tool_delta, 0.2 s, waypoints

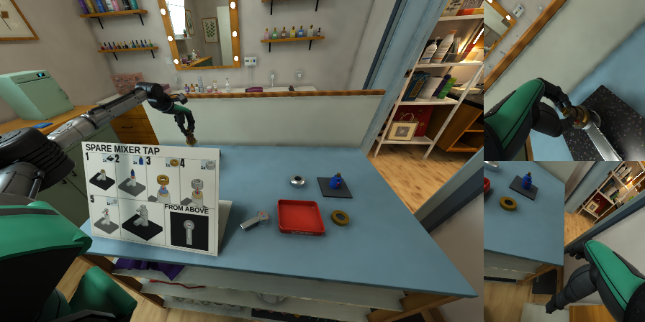R 416 365 47, 0 100 -1, 46 1 89, 96, tips 15 -12 123, 21 106 124, 4 106 125, -13 107 122, -28 104 102. L -252 319 634, 0 100 0, -31 0 -95, 16, tips 15 -30 124, 24 -62 125, 6 -60 125, -9 -41 58, -21 -40 52. Base. Head 27 32. Camera 486, -3 62 79, 100 5 0

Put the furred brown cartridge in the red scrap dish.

R502500497499500499500t500500500 L501500486500500500485t501485496i499507498m500507497r499499499l500499499 B500500500
